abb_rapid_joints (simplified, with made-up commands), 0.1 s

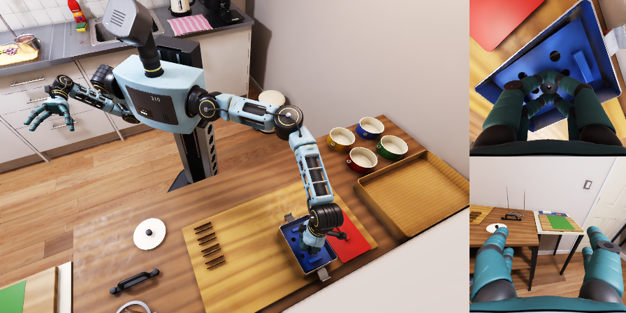R joints -20 4 75 144 -72 89 -143, 305 -353 1091, 86 50 -13, 52 -83 19, 112, tips 19 -66 131, 19 66 131, -19 66 131, -19 -66 131. L joints 27 97 -47 66 -76 74 -22, 322 683 895, 0 0 -100, 99 14 0, 0, tips 20 4 129, 19 -3 130, -19 1 128, -19 6 132. Torso joints 682. Base. Camera 646 542 1706, -57 -22 -79, -36 93 -1
T_ROB_R: MoveAbsJ [-19.7,3.9,74.9,143.6,-71.7,89.4,-142.7], v10, fine, tool0;
T_ROB_R: g_MoveTo 111.7;
T_ROB_R: Set_thumb [18.6,-65.8,131.2];
T_ROB_R: Set_index [18.6,65.7,131.2];
T_ROB_R: Set_middle [-18.6,65.7,131.2];
T_ROB_R: Set_ring [-18.6,-65.7,131.2];
T_ROB_L: MoveAbsJ [27.1,96.7,-47.2,65.8,-76.3,74.4,-21.8], v10, fine, tool0;
T_ROB_L: g_MoveTo 0.0;
T_ROB_L: Set_thumb [19.9,3.8,128.9];
T_ROB_L: Set_index [18.6,-2.9,130.5];
T_ROB_L: Set_middle [-18.6,0.8,128.2];
T_ROB_L: Set_ring [-18.6,6.1,132.1];
Set_torso [682.3];
Set_base [0.0,0.0,0.0];

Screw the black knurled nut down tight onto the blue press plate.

T_ROB_R: MoveAbsJ [-19.6,4.0,74.7,143.7,-71.8,89.3,-142.5], v10, fine, tool0;
T_ROB_L: MoveAbsJ [27.2,95.8,-47.2,65.0,-76.3,74.7,-38.2], v40, fine, tool0;
T_ROB_L: Set_thumb [18.1,-23.3,108.3];
T_ROB_L: Set_index [18.6,37.9,92.0];
T_ROB_L: Set_middle [-18.6,37.7,93.3];
T_ROB_L: Set_ring [-18.6,-38.1,89.9];
Set_base [-0.1,0.0,0.0];
